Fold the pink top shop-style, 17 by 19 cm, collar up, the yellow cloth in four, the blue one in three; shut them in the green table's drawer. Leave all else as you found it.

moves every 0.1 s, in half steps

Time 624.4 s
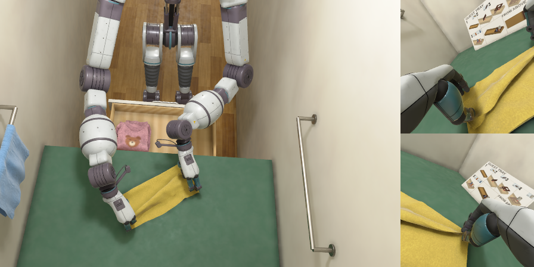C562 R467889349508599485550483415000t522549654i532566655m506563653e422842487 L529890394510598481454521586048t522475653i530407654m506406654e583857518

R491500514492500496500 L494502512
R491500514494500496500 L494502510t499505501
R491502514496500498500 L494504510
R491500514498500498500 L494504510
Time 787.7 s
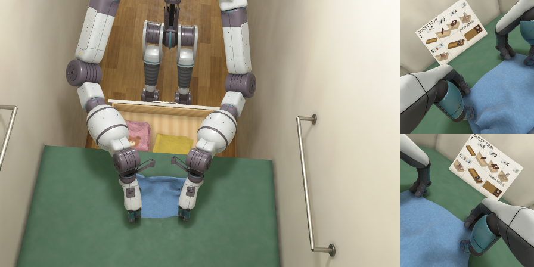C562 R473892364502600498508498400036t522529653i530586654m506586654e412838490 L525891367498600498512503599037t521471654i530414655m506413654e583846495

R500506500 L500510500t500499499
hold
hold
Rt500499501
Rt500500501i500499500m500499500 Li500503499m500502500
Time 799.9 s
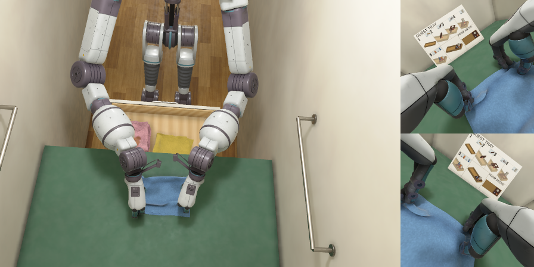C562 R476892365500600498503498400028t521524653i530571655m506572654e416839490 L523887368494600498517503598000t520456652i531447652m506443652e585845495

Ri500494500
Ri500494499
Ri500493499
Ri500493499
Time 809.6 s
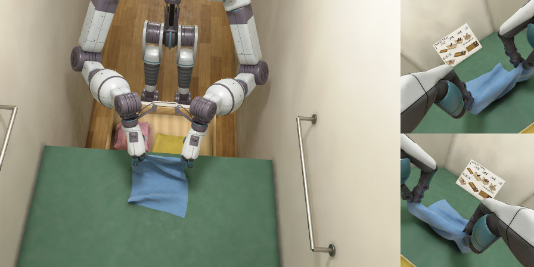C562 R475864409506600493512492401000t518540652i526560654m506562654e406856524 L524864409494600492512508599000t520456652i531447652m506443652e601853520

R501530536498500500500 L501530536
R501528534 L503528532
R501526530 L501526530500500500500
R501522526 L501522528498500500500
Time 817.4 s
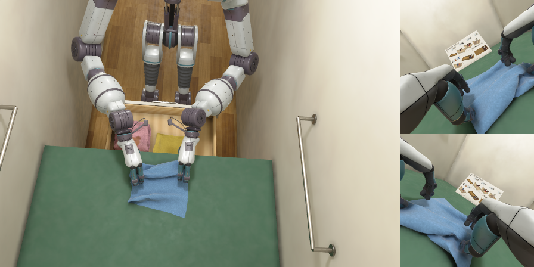C562 R473889398514592464521462410043t522527653i530591655m506591654e403860541 L521889404494592461501539592045t522475652i530409655m506408654e593863541

R498500496 L500502500
R498500498502500502500t499493501 L500500498502500500500
R500492498504500502500 L500492496504500500500
R500482498506502502500 L500484496508502500500t499505501
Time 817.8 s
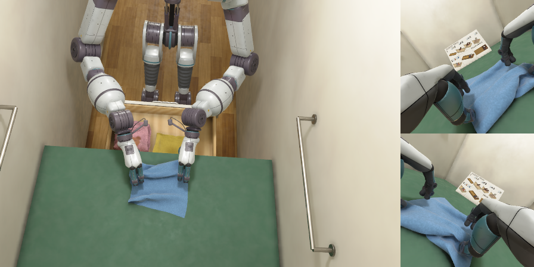C562 R473888398513593466521463409048t521523654i530591655m506591654e403860540 L521888403494593463501537593049t522479653i530409655m506408654e593863540

R500474496508502502500e491490476 L500474492508502500500
R500470494510502502500t500503499 L500470492510502498500t500496500
R498472492510502502500t500504499 L500472490512502498500t500494500
R498474490512502502500 L501474486512504500500
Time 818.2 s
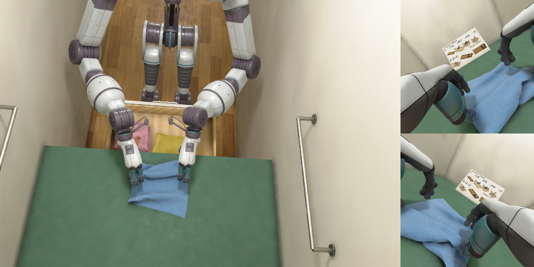C562 R472883397511595471520470407048t521523653i530591655m506591654e402858534 L521882402494595470503530595049t521478654i530409655m506408654e594861533

R499474484514504503500t500502500 L501476476512504500500
R499474474514504503500 L501474466514504499500
R500476460514504503500 L500476452514504499500e499474428
R498478446514504503500 L500478440514504499500
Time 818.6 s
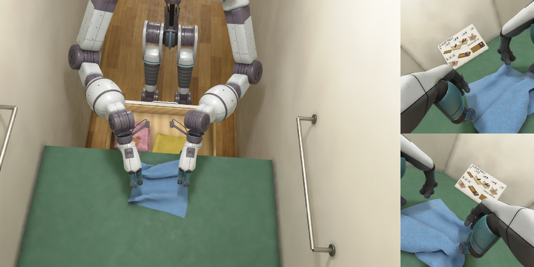C562 R472877392509598481518479404046t521525653i530591655m506591654e404855523 L521877395494598480506521598046t521476654i530409655m506408654e595856521

R498484440514504503500 L501482432516504499500
R498486438514504503500 L499484430514504501500
R498492442512504502500 L499492434512504500500
R498496448510504502500 L498498442510504498500
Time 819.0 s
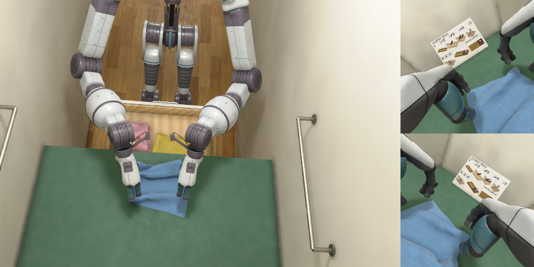C562 R472874379507599491515490402046t521525653i530591655m506591654e410850508 L522874381494599491509510599046t521476654i530409655m506408654e591850504

R498500454510504500500 L498498446508504498500
R498500456508506500500 L498498450508502500500
R498502460506506500500 L498502454506502500500
R499502464504504502500 L498504460504502500500
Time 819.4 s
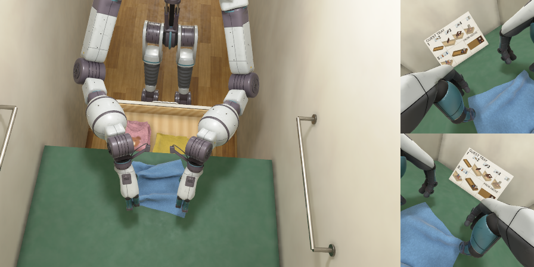C562 R471875370506600497511497401046t521525653i530591655m506591654e415846498 L521874370495600497511503599046t521476654i530409655m506408654e586844494

R497502470504504502500 L499502466504502500500
R497502476 L499500470
R497504478502502500500 L499502474502500498500
R499504482502502500500 L497504480
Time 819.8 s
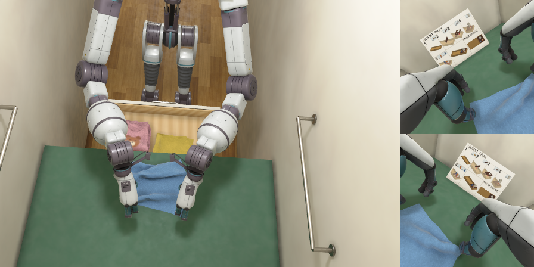C562 R471875364505600500509500400046t521525653i530591655m506591654e418843493 L521875363495600500512500599046t521476654i530409655m506408654e582841488

R500502488 L498502488500500500500
R500500496
hold
hold
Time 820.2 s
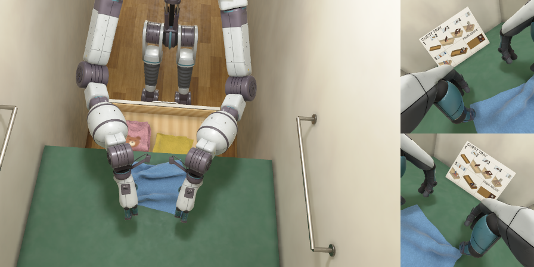C562 R471876363505600501509500400046t521525653i530591655m506591654e419842491 L521876362495600501512500599046t521476654i530409655m506408654e581840487

R512504498496496498500 L506498498
R526512495494490494500 L512502498
R538518496494486492500 L518502497500500502500
R544516494492484492500 L522500497
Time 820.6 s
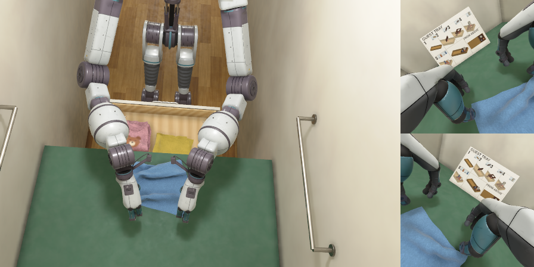C562 R476878362509600498515496401046t521525653i530591655m506591654e421843492 L523876361494600500512500599046t521476654i530409655m506408654e583840487

R550518494490482490500 L526498497500500502500
R550520494490482490500 L526500499500500504500
R548520494490484490500 L524502499
R544518494490484490500 L522500497502500502500
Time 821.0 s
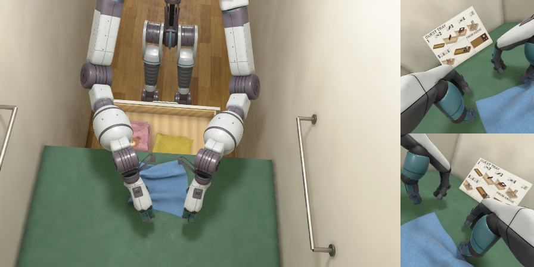C562 R487881360517598493527488405046t521525653i530591655m506591654e424844492 L529875361492600500512501599046t521476654i530409655m506408654e586840488

R540516494492486492500 L518500497
R532516495494488494500 L516500499
R518514499496492496500
R504516500
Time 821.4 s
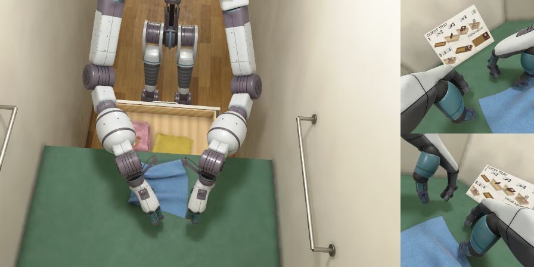C562 R494885359521597490535483408046t521525653i530591655m506591654e426844492 L532876361492600501512500599046t521476654i530409655m506408654e587839488

R500514500
R500516502
R500516500
R500516500
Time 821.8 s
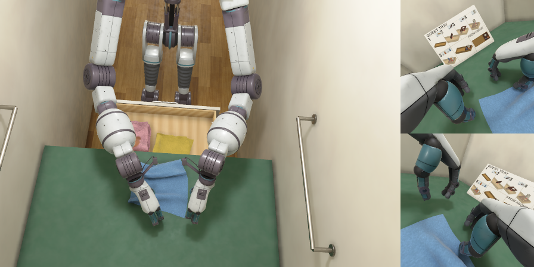C562 R494888359522597490535483408046t521525653i530591655m506591654e427844492 L532875361492600501512500599046t521476654i530409655m506408654e587839488

R500514500
R500514502
hold
R500504498
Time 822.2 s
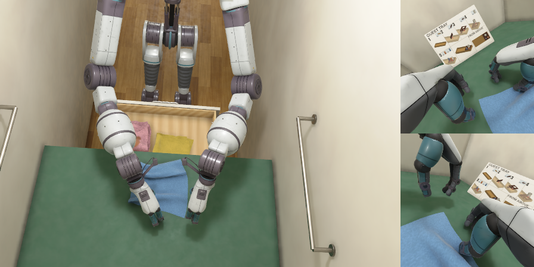C562 R494891359522597490535483408046t521525653i530591655m506591654e427845493 L532875361492600501512500599046t521476654i530409655m506408654e587839488

R502502492
R505502486
R505502480
R505502480
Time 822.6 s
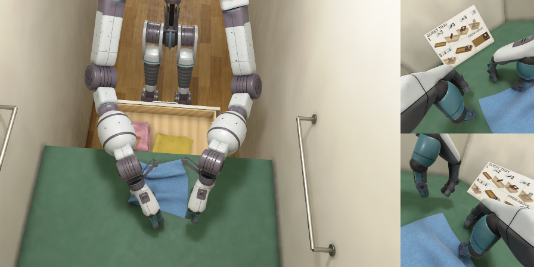C562 R495890357522597491535483408048t522522653i530591655m506591654e429843490 L532875361492600501512500599046t521476654i530409655m506408654e587839488

R507504480t500503500 L500500498
R507502480
R505502480
R505502480
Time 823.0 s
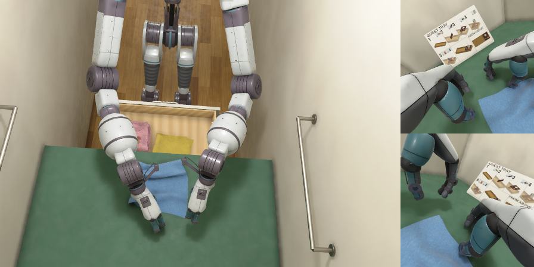C562 R496891353522597491535483408048t522523654i530591655m506591654e431841487 L532875361492600501512500599046t521476654i530409655m506408654e587839488

R507502480t500504499
R507502480t499504499
R507502480
R505500482
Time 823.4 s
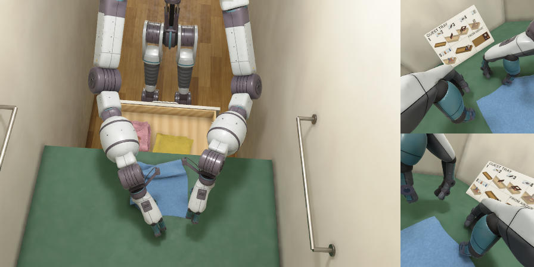C562 R497891349522597491535483408045t521526653i530591655m506591654e434838483 L532875361492600501512500599046t521476654i530409655m506408654e587839488

R502500488
Rt500501500
hold
hold
hold
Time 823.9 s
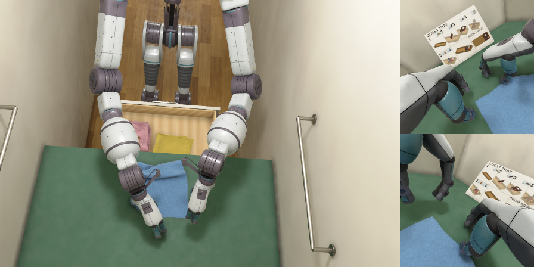C562 R497891347522597490535483408045t521526653i530591655m506591654e435837482 L532875361492600501512500599046t521476654i530409655m506408654e587839488

hold
Rt500500501 L500502500
R500502498
L500502500
hold
Rt499500500
hold
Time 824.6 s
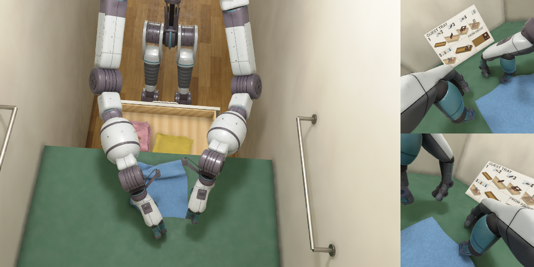C562 R497891347522597490535483408045t522525654i530591655m506591654e435837482 L532876361492600501512500599046t521476654i530409655m506408654e587839488

R498494500
R496478502500504500500t499499499
R490470504498506500500
R484474507498508500500t500499500
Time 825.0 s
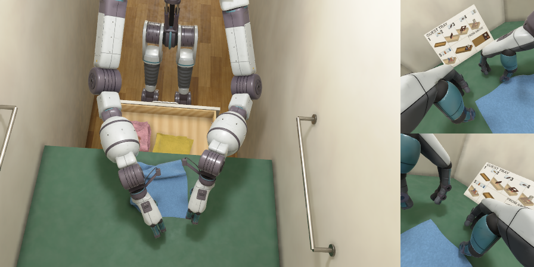C562 R496887347522597489533482407046t521525653i530591655m506591654e434838483 L532875360492600501512500599046t521476654i530409655m506408654e587839488

R478488511500510502500
R473496513500514504500 L500502500
R465500517500516504500
R459502522500516504500e465516529
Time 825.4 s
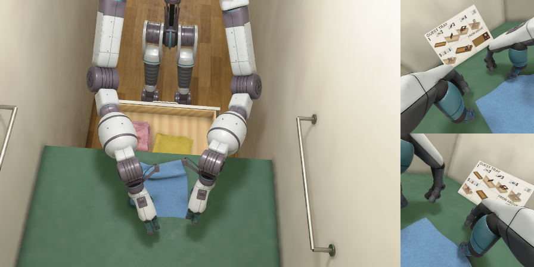C562 R490885351519597487524483404046t521524654i530591655m506591654e431842488 L532876360492600501512500599046t521476654i530409655m506408654e587839488

R453500524498514504500e457510526
R453500524500512504500e463512529
R455502524500512504500
R459506524500510504500
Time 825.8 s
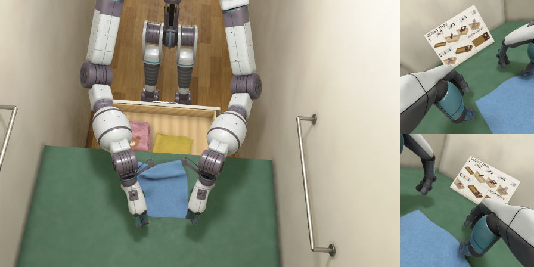C562 R480885356514598485515482403046t521524654i530591655m506591654e423845494 L531876361492600501512500599046t521476654i530409655m506408654e587839488

R467504515500508502500
R484508507
R496518504
R500520502
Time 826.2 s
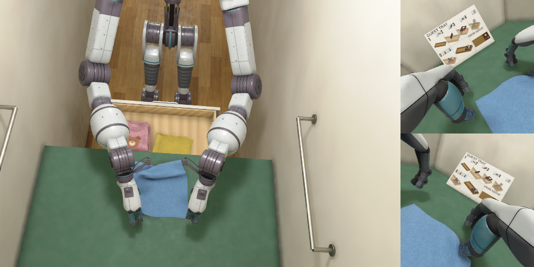C562 R475887358513598484511482402046t521524654i530591655m506591654e421847498 L532876361492600501512500599046t521476654i530409655m506408654e587839488

R502518500
R502516500
R500514502
hold
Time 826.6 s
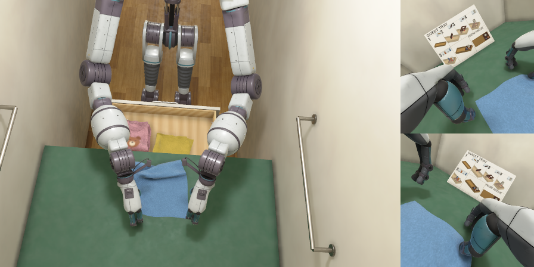C562 R476890358513598484511482402046t521525654i530591655m506591654e421847498 L532875361492600501512500599046t521476654i530409655m506408654e587839488

R502504504
R508504510
R511504514t501499500
R511504518
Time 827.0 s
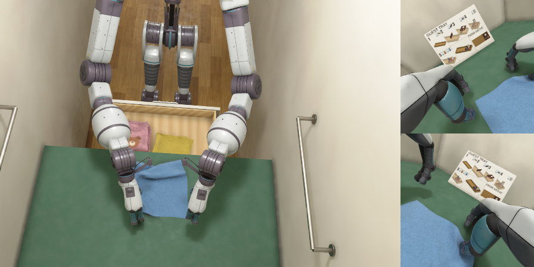C562 R477891360513598484511483402044t520526653i530591655m506591654e421848499 L532876361492600501512500599046t521476654i530409655m506408654e587839488

R511502518
R511502516t501497500
R513502517t501496500
R513502519
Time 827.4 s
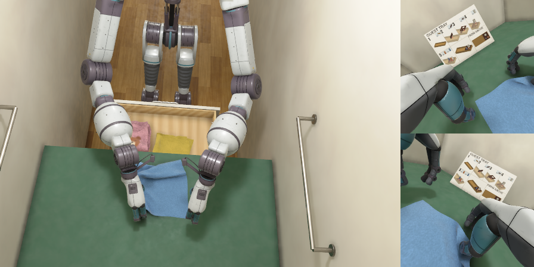C562 R479891363513598484511482402045t521526653i530591655m506591654e422850502 L532876361492600501512500599046t521476654i530409655m506408654e587839488

R511502518
R511502516
R513502517
R513502519t501497501
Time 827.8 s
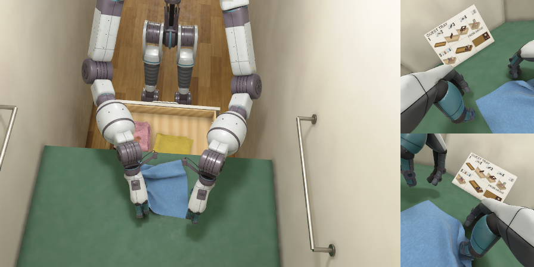C562 R482891367513598484511482402045t521526653i530591655m506591654e422852505 L532876361492600501512500599046t521476654i530409655m506408654e587839488

R513502519
R511502516
R511502516
R511502518t501496500
